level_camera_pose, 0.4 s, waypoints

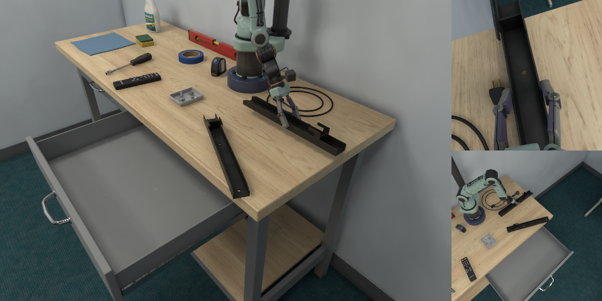R 187 502 815, 37 81 -45, -77 0 -64, 41. Camera 1435, 0 60 80, 100 1 0
R547626454537581455423500436041

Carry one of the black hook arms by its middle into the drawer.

R547615454537581455423500436001
